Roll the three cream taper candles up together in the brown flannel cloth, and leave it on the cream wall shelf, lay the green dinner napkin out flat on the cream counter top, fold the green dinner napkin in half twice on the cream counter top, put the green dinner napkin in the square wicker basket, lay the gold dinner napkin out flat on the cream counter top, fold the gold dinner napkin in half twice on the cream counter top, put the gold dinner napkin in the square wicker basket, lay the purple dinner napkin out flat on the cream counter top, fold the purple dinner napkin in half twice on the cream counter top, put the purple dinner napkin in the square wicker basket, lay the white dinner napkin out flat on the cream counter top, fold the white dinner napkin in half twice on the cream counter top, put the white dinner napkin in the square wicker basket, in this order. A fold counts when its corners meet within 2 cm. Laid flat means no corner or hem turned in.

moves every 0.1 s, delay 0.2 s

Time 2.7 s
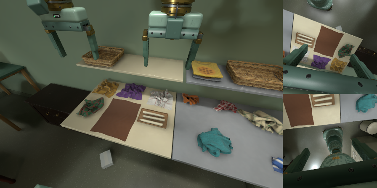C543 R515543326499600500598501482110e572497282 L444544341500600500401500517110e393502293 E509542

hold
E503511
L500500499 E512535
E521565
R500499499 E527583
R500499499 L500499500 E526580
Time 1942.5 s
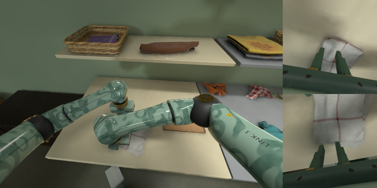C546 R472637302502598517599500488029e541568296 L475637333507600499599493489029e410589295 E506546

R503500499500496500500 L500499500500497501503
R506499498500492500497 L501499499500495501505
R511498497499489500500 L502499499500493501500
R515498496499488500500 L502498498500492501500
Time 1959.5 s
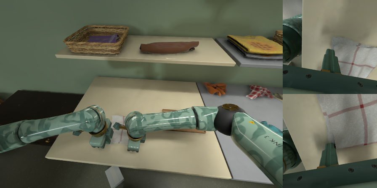C546 R487648302490599501512500599000e562576294 L455642303505600500512500599000e384583281 E506546

R501489499 L500501505
R501490500 L501501505
R500493503 L501501504
R500496506 L501501504
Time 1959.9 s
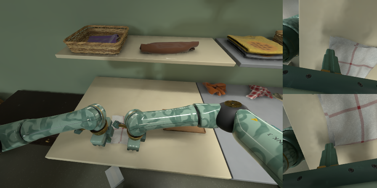C546 R487644302490599501512500599000e563574295 L455642305505600499512500599000e385584281 E506546

R500498508 L500500504
R501498510 L500500503
R501499509 L500500502
R501499507 L501500501
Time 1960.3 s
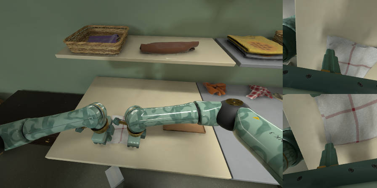C546 R487642305489599501512500599000e563572296 L456642306505600499512500599000e385584282 E506546

hold
hold
R500500500
hold
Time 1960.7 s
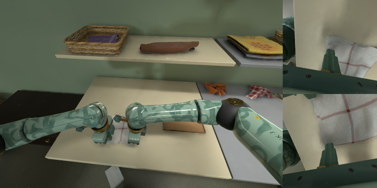C546 R488642308490599501512500599000e563572296 L456643307505600500512500599000e386584282 E506546

hold
R502502499500500499500 L500500500
R503504498500500498500 L500501500
R504506497500500498500 L500502500500500499500
R504507497500500498500 L499503500
R502508498 L499504500500500499500
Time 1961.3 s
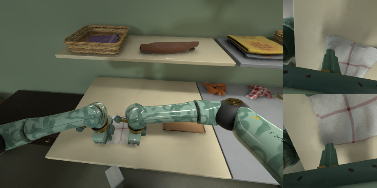C546 R488643307491600501512500599000e562572296 L456643307505600500512500599000e386584282 E506546

R500508499 L500504500
R499508500 L500504500
R499508500 L500505500
R499506500 L500505499
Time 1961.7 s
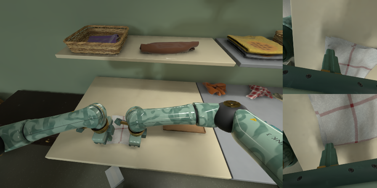C546 R489647307493600501512500599000e562574295 L456645307507600499512500599000e385585281 E506546

R499504500 L500505499
R499502500 L500506500e501506496
L500507500
L500506500
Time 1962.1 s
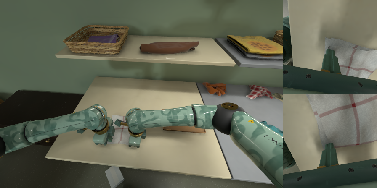C546 R489649307493600501512500599000e561576294 L456647307507600500512500599000e386586281 E506546

L499504500
hold
L498501500
L497501500
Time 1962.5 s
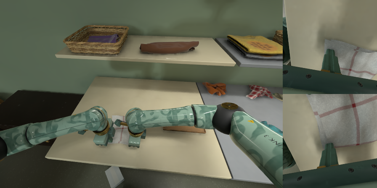C546 R488649307493600501512500599000e561576294 L455649307507600499512500599000e386587279 E506546

L496501500
L496501500
L495501500
L495501500
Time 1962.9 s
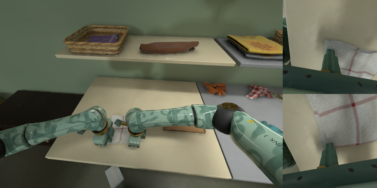C546 R488649307493600501512500599000e561576295 L454649307507600500512500599000e385587279 E506546

L496501500
L497501499
hold
L498501500
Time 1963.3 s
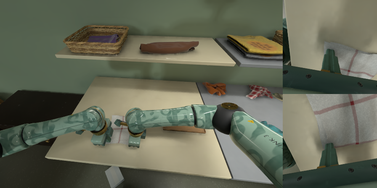C546 R488649307493600501512500599000e561576295 L453649307507600500512500599000e384586278 E506546

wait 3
L499500500
L499498500
L500497500
L500495500
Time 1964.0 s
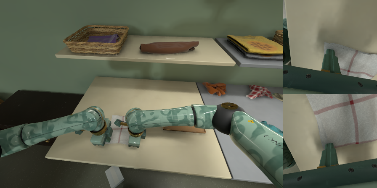C546 R488649307493600501512500599000e561576294 L453649307507600500512500599000e384586278 E506546

R500500499 L500493500
R500498499 L500491500
R500495500 L501490500
R500493500 L501490501
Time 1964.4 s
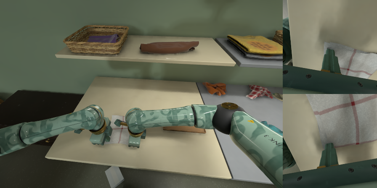C546 R488649307493600501512500599000e561576294 L453647307507600500512500599000e384585279 E506546

R500491500 L501491503
R499490501 L501492505500500499500
R498489503 L502493507499500498500
R497489503 L501493509
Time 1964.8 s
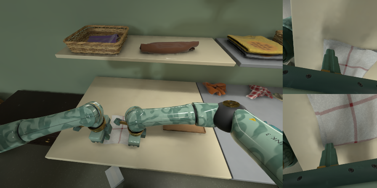C546 R488646307493600501512500599000e561574295 L453643308507600500512500599000e383583280 E506546

R496489506500500501500 L501493510500500499500
R495490509500500502500 L502494509
R495491509500500503500 L502495507500500498500
R496493507500500503500 L501497505
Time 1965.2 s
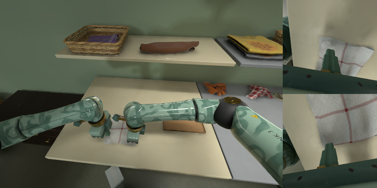C546 R487641309492600501512500599000e561571296 L454640312509600499512500599000e384582282 E506546

R498496504500500502500
hold
hold
hold
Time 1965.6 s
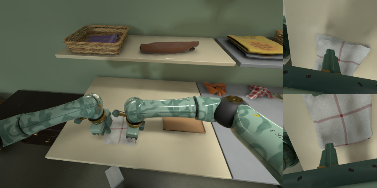C546 R486639312488599501512500599000e561570297 L454639314511599499512500599000e384582282 E506546

R500502502504499504500 L500502502503499502500
R500506504507499507500 L501506505506499503500
R500509506509499510500 L503509506508500504500
R500511507510499511500 L503511508510500504500
R500511506509499510500 L503511508509499504500
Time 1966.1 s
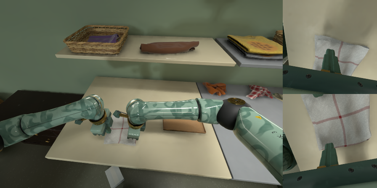C546 R486640313483598506511496599000e564572295 L454640315508600503511496599000e385583282 E506546

R500511504508499509500 L501511506507499504500
R499510503 L500510503505500502500
R499509501 L500508501
R499507500 L500505500
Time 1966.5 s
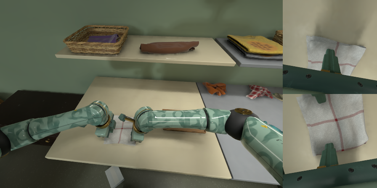C546 R486645316469593519511484598000e571580291 L455645319502599515511485598000e388586282 E506546

R499505499 L500504499
hold
L498501498
L497500498
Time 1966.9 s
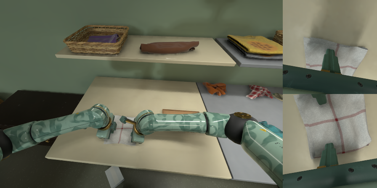C546 R485648316468593520511483598000e571582289 L455648319502598517511483598000e388588281 E506546

L497499498
L497499498
L498500498
L499501499
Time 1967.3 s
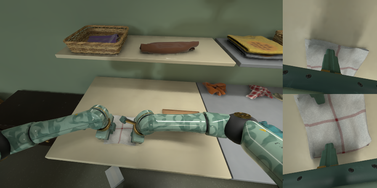C546 R485648316468593520511483598000e571582290 L454648318502598517511482598000e387588280 E506546

L500502500
L500503500
hold
L500502499
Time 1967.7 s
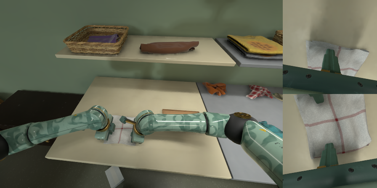C546 R485648316468593520511483598000e571582290 L454649318502598517511482598000e387587280 E506546

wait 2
R500501499
R500501498 L500502498499500500500
R500502497499500500500 L500502496
R500502495 L499502494499500500500
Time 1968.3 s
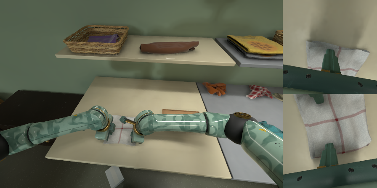C546 R485648316468593520511483598000e571582290 L454649318502598518511482598000e387588280 E506546

R500501493499500500500 L499502493498500500500
R500502492498500500500 L499502492
R500502491 L500502491
R500501490498500500500 L499502489498500500500
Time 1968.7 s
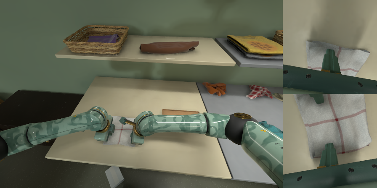C546 R485648314468593519511484598000e571582289 L453649316502599516511484598000e386587280 E506546

R500502489 L499502488
R499502489 L499502488498500501500
R499502488498500500500 L499502488
R500502488 L499502488498500500500
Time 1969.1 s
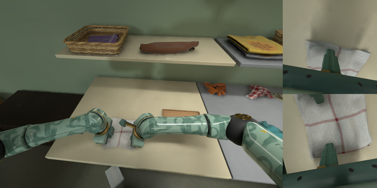C546 R485648311467593517511486598000e572583289 L453649312502599514511485598000e385587279 E506546

R500502487498500500500 L499502488
R499502487498500500500 L499502488498500500500
R499502487 L499502488498500500500
R500502488498500499500 L499502488498500500500
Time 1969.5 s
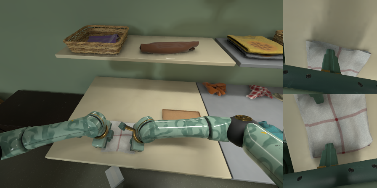C546 R484648306467593516511488599000e572584288 L453649308501599513511487599000e384587277 E506546

R500502489498500499500 L499502488498500500500
R499502489498500500500 L499502489498500500500
R499502490498500500500 L500502490498500500500
R500502491 L500502491498500501500
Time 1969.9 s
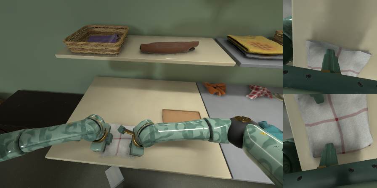C546 R484648301467593514511490599000e572584288 L452649303501599511511489599000e383587276 E506546

R500502492498500500500 L499502492
R500502493 L499502493499500500500
R500502495 L500502495
R500502496 L500502497498500500500
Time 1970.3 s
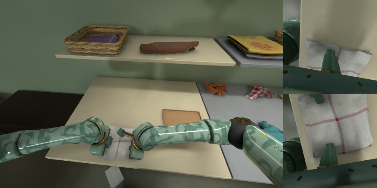C546 R484648298467594512512492599000e573585287 L452649300501600509511491599000e383587276 E506546

hold
L500502498
hold
hold
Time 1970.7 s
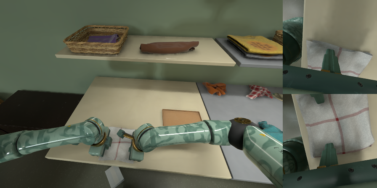C546 R483648297466594511512492599000e573585287 L452649299501600507511493599000e383587276 E506546

R500498499 L500498499
R500493499 L500493499
R500487500 L500487500
R500483500 L500483500
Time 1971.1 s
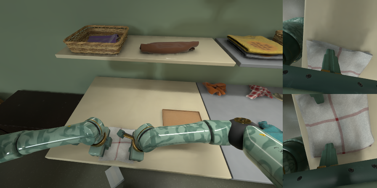C546 R484648297467594511511492599000e573585287 L452649299501600507511493599000e383587276 E506546

R500485500 L500485499
R500489500 L500489499
L500494500
L500498500
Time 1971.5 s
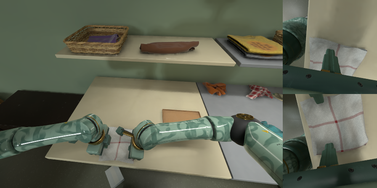C546 R483642297467594511512492599000e573582289 L452643298501600507511493599000e382585277 E506546

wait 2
R500499500 L500500500
R501499501 L500500501 B499500500
R501500502 L501500502 B498500500
R500500503 L501499503 B496500500
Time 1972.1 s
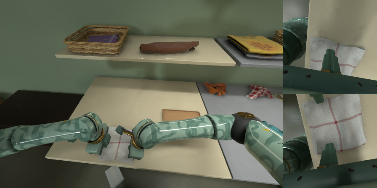C546 R483640297467594511512493599000e573581289 L452641299501600507511493599000e382584278 E506546

R500500504 L500499504 B495500500
R501499505 L500500505 B494500500
R501499507499500500500 L501500507 B493500500
R501500508 L501500508 B492500500
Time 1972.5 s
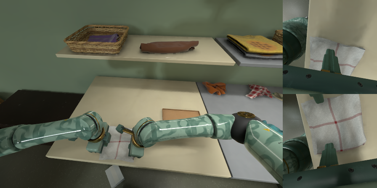C546 R484640298467594511511493599000e573581290 L452641300501600507511493599000e382584278 E506546

R501500509 L501499508 B491500500
R501500509 L501499509 B490500500
R501500510 L501500511 B489500500
R501499511 L502500512 B488500500
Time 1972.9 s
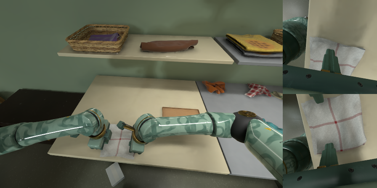C546 R484640302467594510511493599000e573580290 L453641303501600506511494599000e383584280 E506546

R501499513 L502499512 B487500499
R501500513 L501499513 B486500499
R501500513 L501499514 B486500500
R502499514 L502499514 B485500500
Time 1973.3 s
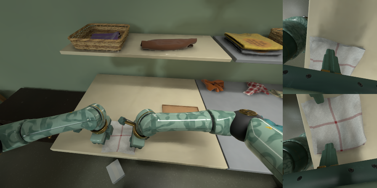C546 R485640307467594510511493599000e573579290 L453641309501600506511494599000e385584282 E506546

R502500515 L502500515 B485500500
R502500515 L501500515 B484500500
R501499516 L502500516 B483500500
R501499516 L502499516 B484500500
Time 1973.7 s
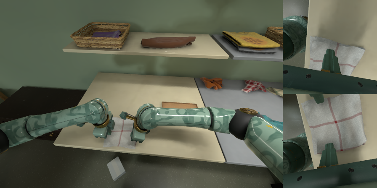C546 R486640313467594510511494599000e573578291 L454641315501600506511494599000e387584284 E506546

R502500517 L502499516e507503503 B483500500
R502500517 L502499517 B483500500
R502499516 L502499516 B483500500
R502499517 L502499517 B483500499
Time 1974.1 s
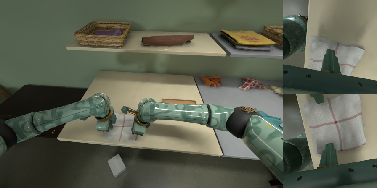C546 R486641320467594510511494599000e572577292 L455642322501600506511494599000e390584286 E506546

R501500516 L502500516 B483500499
R501500516 L501500516 B483500500
R501499515 L501499515 B483500500
R502499516 L501499516 B484500500
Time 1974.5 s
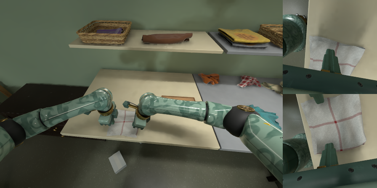C546 R487641328467594510511494599000e570577292 L456642330501600506511494599000e394585289 E506546

R502500515 L502499516 B484500500
R502500515 L502499515 B485500500
R501499514 L502499513 B486500500
R501499514 L502499513 B486500500
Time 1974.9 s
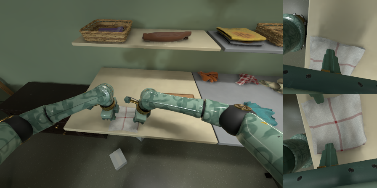C546 R488641335467594510511494599000e567576293 L457642337501600506511494599000e397585292 E506546

R501500513 L501500513 B486500500
R501500511 L501500512 B487500500
R501500510 L502499511 B489500500
R501500511 L501499510 B490500499
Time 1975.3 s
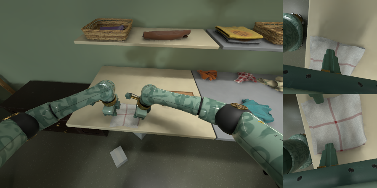C546 R489641341467594510511494599000e564576294 L457642343501600506511494599000e401584294 E506546

R501499510 L501500509 B490500499
R501499508 L501500508 B491500500
R501499506 L500499507 B492500500
R501500506 L500499506 B494500500
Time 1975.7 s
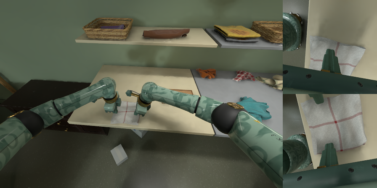C546 R489641345467594510511494599000e562575294 L458642347501600506511494599000e403584296 E506546

R501500505 L501500505 B495500500
R500500504 L501500504 B496500500
R500499502 L501499502 B497500500
R500499501
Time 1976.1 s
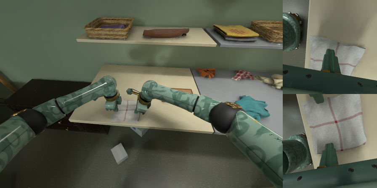C546 R490641348467594510511493599000e560575295 L458642350501600507511493599000e405584297 E506546

hold
hold
hold
hold
